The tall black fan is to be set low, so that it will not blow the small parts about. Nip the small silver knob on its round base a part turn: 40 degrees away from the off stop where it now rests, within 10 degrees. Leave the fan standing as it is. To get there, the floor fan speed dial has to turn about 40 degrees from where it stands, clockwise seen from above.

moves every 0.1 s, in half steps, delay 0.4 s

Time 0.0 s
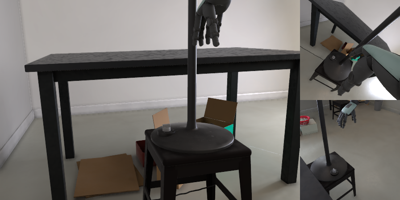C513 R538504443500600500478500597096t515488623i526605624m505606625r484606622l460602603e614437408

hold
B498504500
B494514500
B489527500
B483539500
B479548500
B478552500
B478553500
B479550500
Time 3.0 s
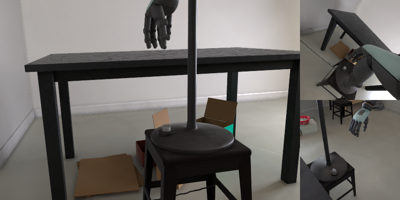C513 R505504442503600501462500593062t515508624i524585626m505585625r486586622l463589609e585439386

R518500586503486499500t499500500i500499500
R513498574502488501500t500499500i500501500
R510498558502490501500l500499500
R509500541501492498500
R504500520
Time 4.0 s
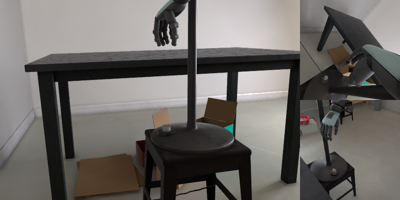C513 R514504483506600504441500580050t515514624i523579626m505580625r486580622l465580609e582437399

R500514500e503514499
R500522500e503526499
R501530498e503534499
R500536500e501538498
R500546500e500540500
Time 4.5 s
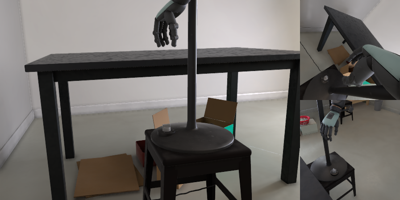C513 R514505483506600504441500580050t515514624i523579626m505580625r486580622l465580609e582437399

R500552500e499540502
R500546500e500540500
R500540500e500540500
R500538500e500540500
R500540500e500540500
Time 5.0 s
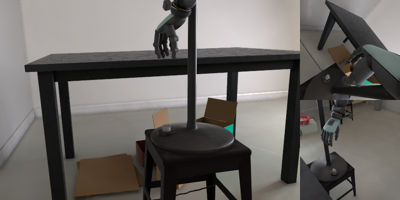C513 R514516483506600504441500581050t515514624i523579626m505580625r486580622l465580609e582447399

R500542500e500540500
R500538500e500540500
R500538500e500540500
R500540500e503540499
R500542500e500540500
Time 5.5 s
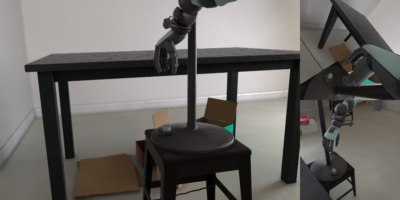C513 R514527483506600504441500581050t515514624i523579626m505580625r486580622l465580609e582458399

R500538500e500540500
R500538500e500540500
R500538500e503540499
R500540500e500540500
R500540500e500540500
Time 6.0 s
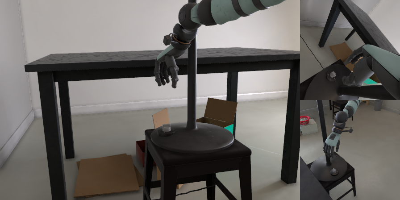C513 R514539483506600504441500581050t515514624i523579626m505580625r486580622l465580609e582469399

R500540500e500540500
R500538500e503540499
R500540500e503540499
R500540500e500540500
R500538500e500540500
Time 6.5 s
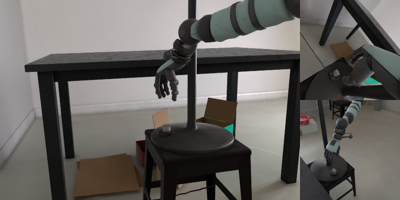C513 R514550483506600504441500581050t515514624i523579626m505580625r486580622l465580609e582481399

R500540500e500540500
R500540500e500540500
R500532500e503540499
R500522500e503536497
R500514500e503522499
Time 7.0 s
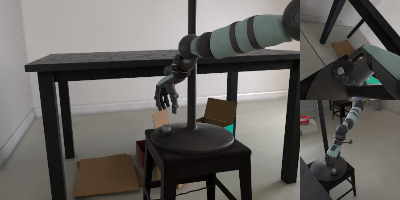C513 R514561483506600504441500581050t515514624i523579626m505580625r486580622l465580609e582492399

R500506500
hold
hold
R500502500
hold
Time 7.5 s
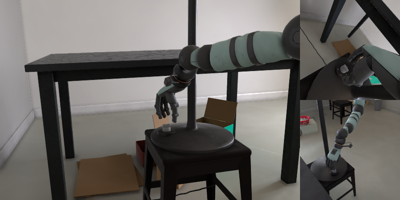C513 R514568483506600504441500581050t515514624i523579626m505580625r486580622l465580609e582502399

R499502502t500502500i500497500m500498500r500498500l500498500
R497510508t500501500i500499500m500499500r500496500l501496500
R496520513t501510499i500494499m500497499
R495534515t500501500i500498500m500498500r500499500l500499500
R496542511t500503500i500496500m500495500r500497500l500498500
R500536506t499501500i500497500r500496500l501497500
R501526503501500503500t500503500i500498500m500499500
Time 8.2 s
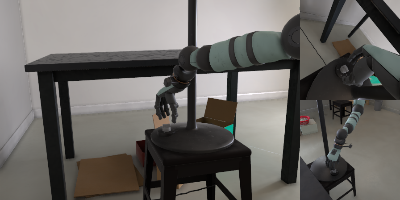C513 R513569483506600504441500580048t515515624i523578626m505579625r486578622l465578609e582501400

R500514500t501512498i500494499m500498499
Rt500499500i500499500m500500501
Rt500505499i500496499m500497500
Rt499497501i500499500m500499500r500498500l500498500
Rt500502501i500496501m500496500r500495500l501495500
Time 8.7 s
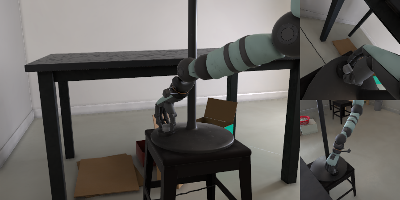C513 R513578486505600504441500581038t515521624i523573625m505574625r487573622l466574609e579500404

Rt500502501i500497501m500495500r500495500
Rt500504500i500496500r500495500l501495500
Rt500505500i499493500m500495500r500495500l501495500
Rt500505500i500496500m500495500r500495500l501495500
Rt500499500i500499499m500495500r500495500l501495500
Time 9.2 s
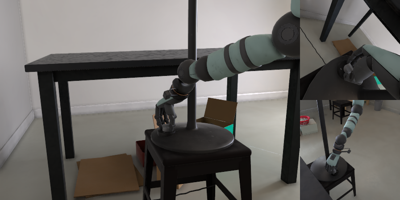C513 R513578486505600504441499580030t515525624i522568625m505572625r487571622l467571609e579500404

Rt500502500i500497499m500499500r501494500l501495500
Rt501518495i499487497m500496498l501495500
Rt503532488i498480494m500492497
Rt505541480i498475490m500489495r500498500
Rt506539481
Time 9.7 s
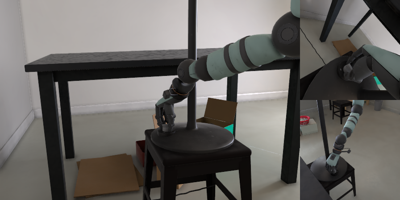C513 R512578486505600505441499580023t515527625i522566626m505565626r488563622l469563609e579500404

Rt506539481i498474490m500488495r500498500l500499500
hold
hold
R500502500499510497500
R500502500499520497500
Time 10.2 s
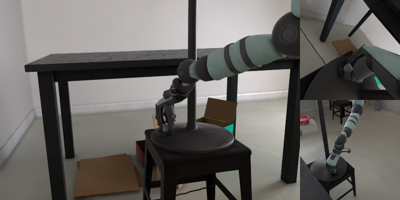C513 R513578486505600505441499581019t514531624i522564626m505565625r488557622l470558609e579500403

R502502501500528500500
R502502501500534500500
R502502501501536498500
R504502501499536497500t512538481m500486494
R504504501499536497500
R504504501499536497500
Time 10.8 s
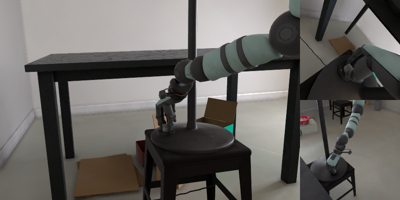C513 R512578486505600504452499588019t512531624i522564626m505565625r488556622l470558609e577500403

R502504501499536497500
R502504501499534497500
R503502499501530498500
R503502499501524498500
R503502499498514499500
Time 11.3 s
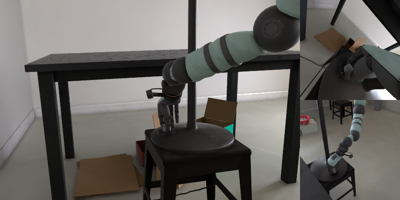C513 R512578486506600502484499599019t513530624i522564626m505565625r488556622l470558609e568497405

hold
hold
hold
Rt507530488i498480492m500490496
Rt502511497i499493498m500497499
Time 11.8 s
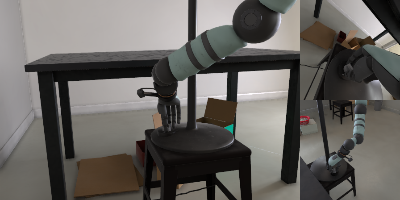C513 R512578486507600501508499600019t514531624i522564626m505565625r488556622l470558609e558492408

Rt500499500i500501500m500501500
Rr500501500l500501500
Rm500501500r500502500l500502500
Rt500500499i500501500
Rt500498500i500503500m500503500r500504500l499504500
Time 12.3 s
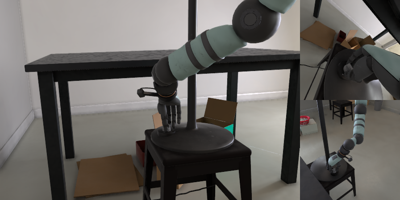C513 R512578486507600500508499600020t515530624i522565626m505565625r488556622l470558609e558492408

Rt500493499i501507499m500507499r499508500l499507500
Rt500491500i501510499m500510500r499509500l498510500
R500502500t500494500i501509499m500507500r499513500l498509500
Ri501507499m500502500r499509500l498508500
Rm500498500
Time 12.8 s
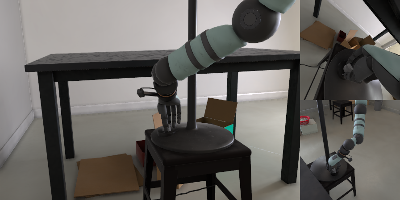C513 R512578486507600500508499600025t515528624i522567626m505567626r488559622l469560609e558492409

R500498500t501498500i500504500m500501500r500504500l499505500
R498484499t501494500m500505500r499506500l499507500
R496468499t500491500i500505501m500508500r499509500l498507500
R490450492t500489500i501507501m500510500r499511500l498510500
R484438484l499505500
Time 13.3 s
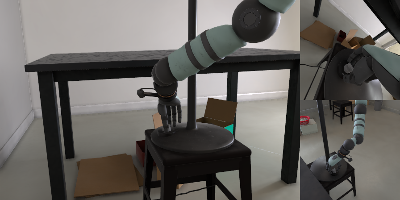C513 R512578486507600500508499600042t514520624i523578624m505575625r487573622l466573609e558492409

R477442469
R474456458l500502500
R476472458
R483482469
R492492485
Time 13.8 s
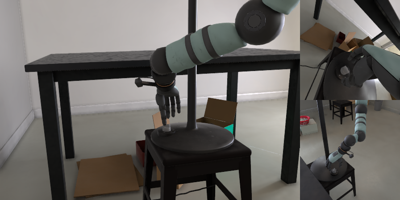C513 R510567484507600500508499600062t515509624i524586626m505586625r486586622l464585610e559493406

R497498497
hold
hold
hold
hold
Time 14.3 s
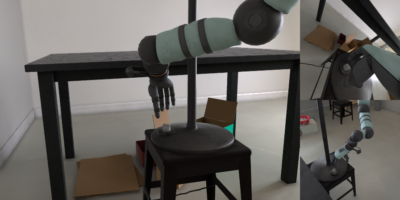C513 R505560475507600500508499600065t515507624i524586626m505587625r486587622l464587610e557493402

R500500500
hold
hold
hold
hold
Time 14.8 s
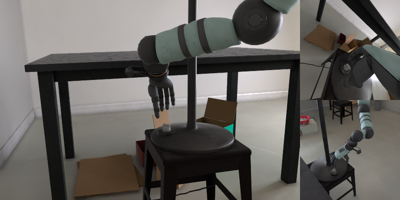C513 R505560475507600500508499600065t515507624i524586626m505587625r486587622l464587610e556493402

hold
hold
hold
hold
hold
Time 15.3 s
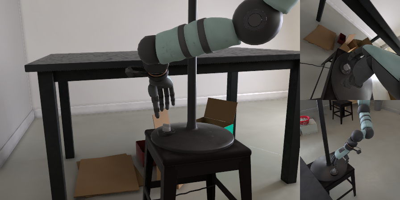C513 R505560475507600500508499600065t515507624i524586626m505587625r486587622l464587610e556493402

hold
hold
hold
hold
hold
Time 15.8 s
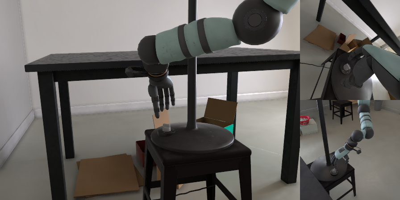C513 R505560475507600500508499600065t515507624i524586626m505587625r486587622l464587610e556493402

hold
hold
hold
hold
hold
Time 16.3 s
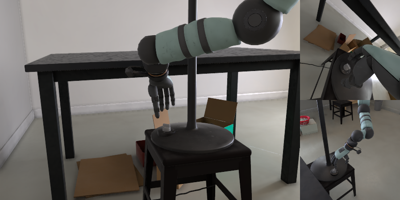C513 R505560475507600500508499600065t515507624i524586626m505587625r486587622l464587610e556493402

hold
hold
hold
hold
hold
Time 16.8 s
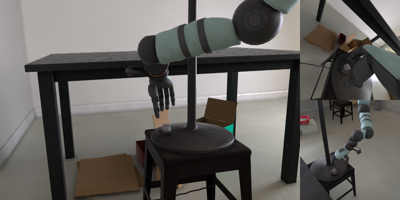C513 R505560475507600500508499600065t515507624i524586626m505587625r486587622l464587610e556493402

done
